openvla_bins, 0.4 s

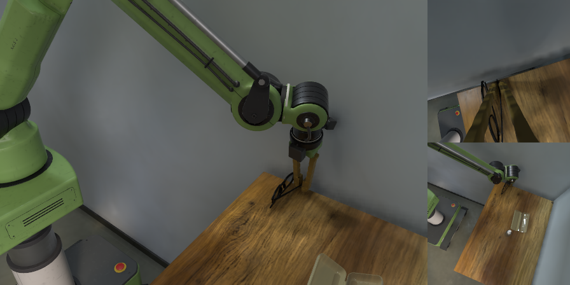R 225 104 828, 15 69 71, 74 40 -54, 2. Camera 551, 0 -85 -53

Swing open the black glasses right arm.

127 126 127 122 130 121 0
